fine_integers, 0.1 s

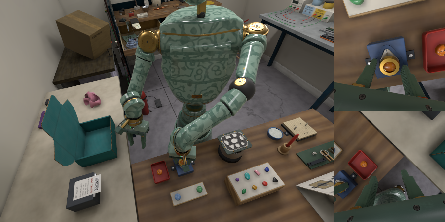R 467 -276 154, 30 -5 -95, -21 -98 -2, 49. L 492 -73 47, -2 0 -100, -6 -100 1, 50. Base. Camera 815 -60 769, -66 -12 -74, -9 99 -8
46708,-27617,15399,30701,-3232,4869,4908,49179,-7339,4736,31343,-1006,-283,4962,0,0,0

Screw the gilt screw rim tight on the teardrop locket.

46717,-27614,15385,30704,-3235,4892,4909,49162,-7448,4612,31351,176,-293,5336,-4,1,1
